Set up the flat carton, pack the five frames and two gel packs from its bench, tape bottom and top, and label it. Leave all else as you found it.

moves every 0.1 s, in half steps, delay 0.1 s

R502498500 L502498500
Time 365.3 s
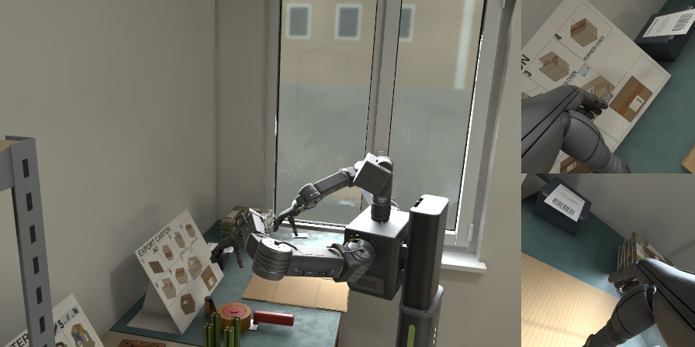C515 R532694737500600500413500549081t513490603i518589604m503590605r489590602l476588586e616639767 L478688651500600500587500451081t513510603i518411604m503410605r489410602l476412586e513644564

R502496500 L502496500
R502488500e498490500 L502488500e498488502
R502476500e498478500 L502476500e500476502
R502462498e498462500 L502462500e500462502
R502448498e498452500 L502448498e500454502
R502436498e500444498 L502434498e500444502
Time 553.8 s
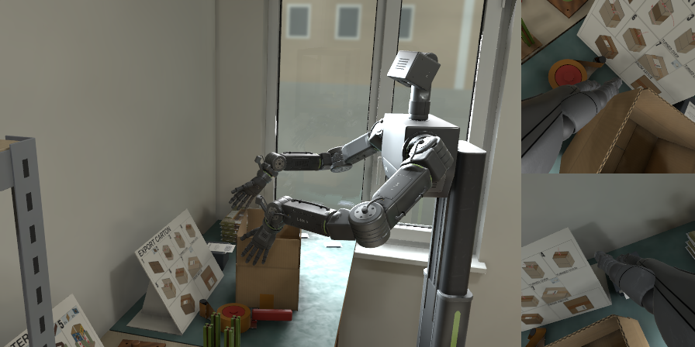C515 R488650707474559423427540555034t558573573i528615587m504624591r482617587l460598575e587620756 L504659633501547588560429537034t558427573i528385586m505377591r482383587l460402576e576614554

R454452466560468556500e466490482 L502496496482524544500
R460452458562466552500 L500494498482526546500
R466452454562466550500 L500492498480528546500
R472454448564464548500 L500488500480530548500
R476458444566464544500 L500488502478532548500e504492492
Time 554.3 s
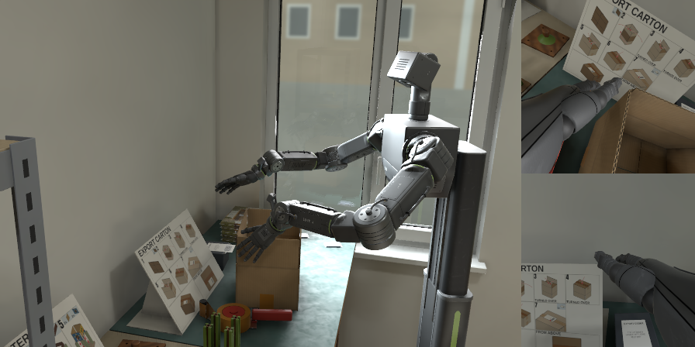C515 R479642701465575444410489541034t558573573i528615587m504624591r482617587l460598575e580618753 L504658632500558581584456532034t558427573i528385586m505377591r482383587l460402576e578614551

R480460440566464542500 L500486502478534550500e502490492
R484462436566464540500 L500484504476534552500
R488468432568462540500 L502482506474536552500
R490470430568462538500 L502480508474538554500
R492474428568460538500 L502480510472540554500
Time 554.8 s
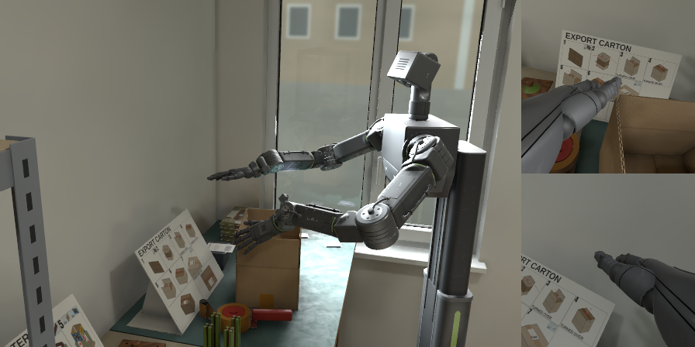C515 R474635689453583470412452504034t558573573i528615587m504624591r482617587l460598575e574616748 L503656633496570571599492514034t558427573i528385586m505377591r482383587l460402576e579613550

R494478428568460536500 L504478512472542556500
R498482428570460534500 L504476514470544556500
R498486430570460534500e462466474 L506476516468546558500
R500490432570460532500e462462474 L508476518468548560500
R500494436568462532500e464462474 L510476520468550560500
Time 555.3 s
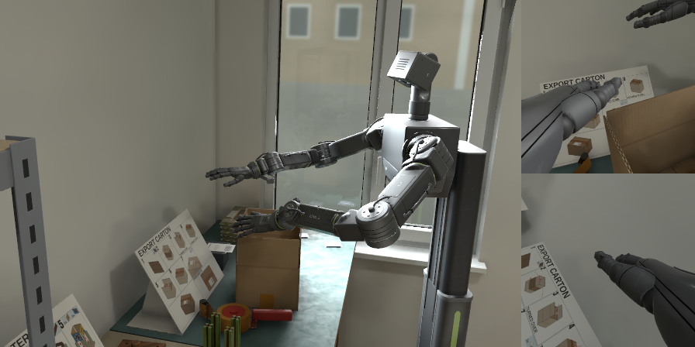C515 R472631676438578494431442457034t558573573i528615587m504624591r482617587l460598575e567610743 L503652635486580558594529483034t558427573i528385586m505377591r482383587l460402576e579611548

R502498440568462530500 L512476522466550562500
R502500446566462530500 L514476522466550562500
R504504452566462528500 L514478522466552562500
R504506458564464528500 L516478524468552560500
R504508462562464526500 L518482524468552560500
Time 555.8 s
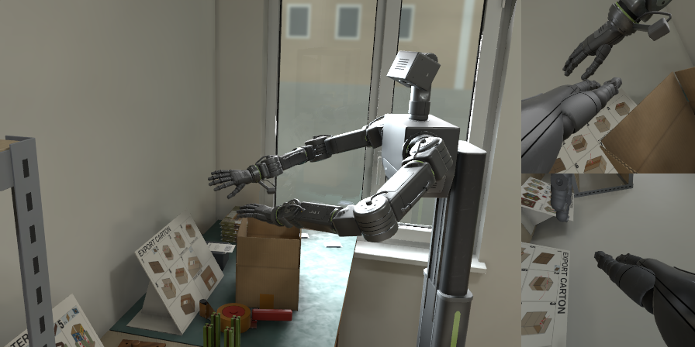C515 R472631665423563509458460419034t558573573i528615587m504624591r482617587l460598575e561603738 L504648638469583546564554445033t558427573i528385586m505377591r482383587l460402576e576605548

R504510470562464526500 L520484526468552560500
R504510476560464526500 L520486526468554560500
R504512482560466524500 L522490526468554560500
R504514488558466524500 L522492524470554560500
R504514494558466524500 L522496524470554560500
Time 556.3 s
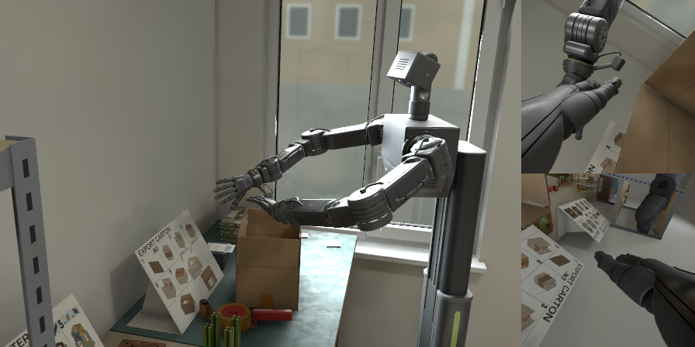C515 R471633660410543511484492402034t558573573i528615587m504624591r482617587l460598575e558595735 L507645643452576543515555418033t558427573i528385586m505377591r482383587l460402576e572599549

R504516496558466524500 L522498522470556560500
R504516502556466522500 L520500522470556560500
R504516508556466522500 L520504522470556558500
R504516512554466522500 L518506520472554556500
R504514512548470518500 L518508518474548550500
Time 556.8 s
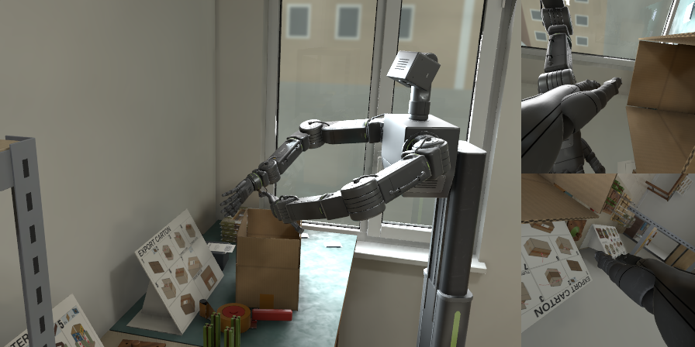C515 R471635659403525502505530405034t558573573i528615587m504624591r482617587l460598575e555586733 L510645648440563549464533413033t558427573i528385586m505377591r482383587l460402576e568594552

R502512510538476514500 L514506514480538540500
R502506508524486508500 L510504508486524526500
hold
R502500502504498502500
hold
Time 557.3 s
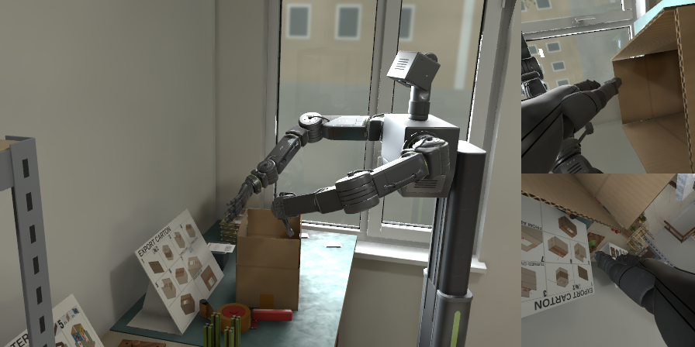C515 R471637660402517494514549414034t558573573i528615587m504624591r482617587l460598575e555582732 L512645650438556555441513420033t558427573i528385586m505377591r482383587l460402576e566592555

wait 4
L502498502
hold
hold
B502499497
B508496489
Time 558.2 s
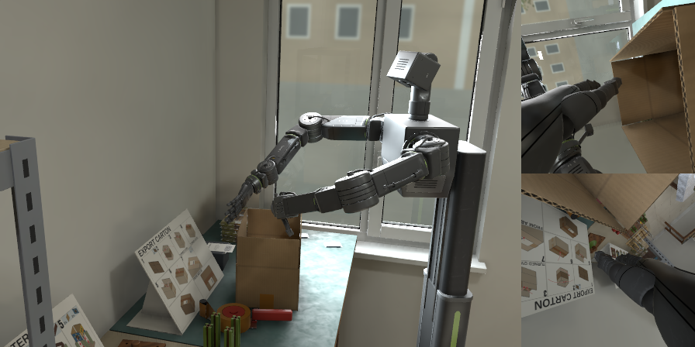C515 R471637660402517494514549414034t558573573i528615587m504624591r482617587l460598575e554582732 L512645650438556555441513420033t558427573i528385586m505377591r482383587l460402576e565592555

R502498502 B516492477
B525488465
B532484454
B538480444
B543477437
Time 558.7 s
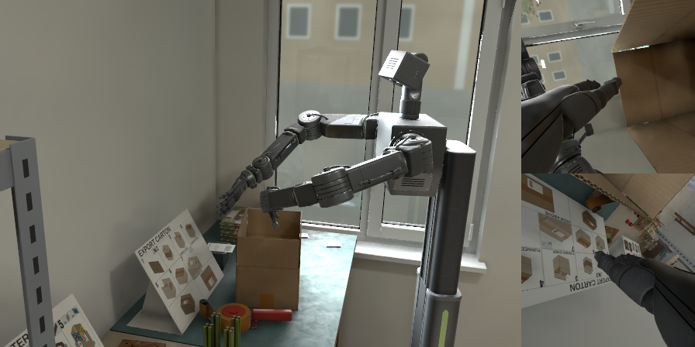C515 R462637686402517506504550413034t558573573i528615587m504624591r482617587l460598575e553583751 L501645672445556562432513428033t558427573i528385586m505377591r482383587l460402576e539592575

L506498504 B547475432
B548473429
B548473428
B548474430
B545476434
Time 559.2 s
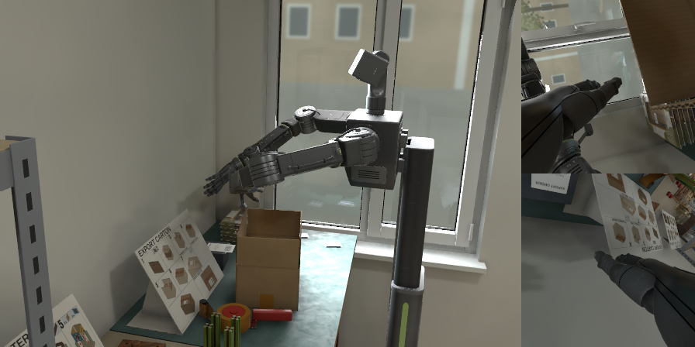C515 R452638747406517530481549415034t558573573i528615587m504624591r482617587l460598575e557582787 L486646723463556574416513448033t558427573i528385586m505377591r482383587l460402576e498592619

B541478440
B536481448
B530485457
B522489468
B513493480
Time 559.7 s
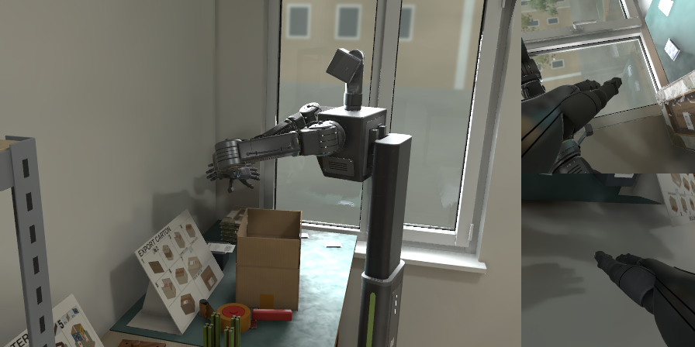C515 R456638795414517548465549420034t558573573i528615587m504624591r482617587l460598575e566582811 L484646765478556580407513465033t558427573i528385586m505377591r482383587l460402576e477592656

hold
hold
hold
hold
hold
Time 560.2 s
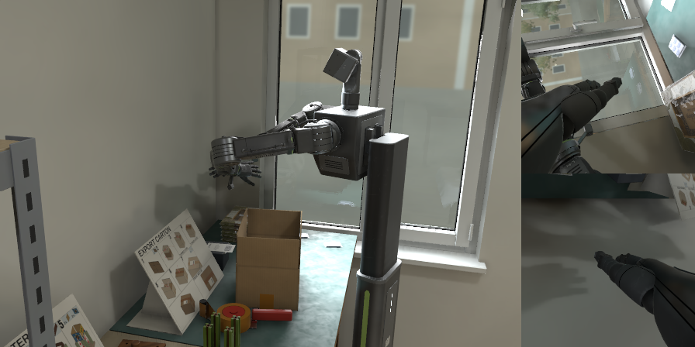C515 R458637799415517550463550421034t558573573i528615587m504624591r482617587l460598575e566582812 L485645768479556580406513467033t558427573i528385586m505377591r482383587l460402576e476592659

hold
hold
hold
hold
hold
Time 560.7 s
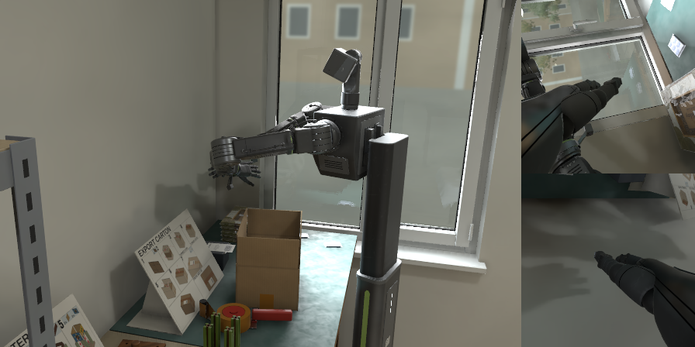C515 R457637799415517550463549421034t558573573i528615587m504624591r482617587l460598575e566582812 L485646769479556580406513467033t558427573i528385586m505377591r482383587l460402576e476592659

hold
hold
hold
hold
R506502502510494498500 L506502500502510512500
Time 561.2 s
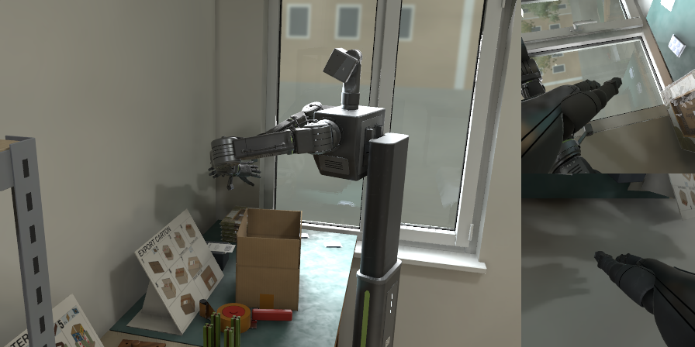C515 R457637799415517550463549421034t558573573i528615587m504624591r482617587l460598575e566582812 L485646768479556580406513467033t558427573i528385586m505377591r482383587l460402576e476592659

R510506506520486496500 L508508500502522524500
R512514512534476492500 L510514502504536538500
R514518516544468490500 L510518504506546548500
R518522520550462488500 L510522506506552554500
R520524520554460488500 L508526506506554558500
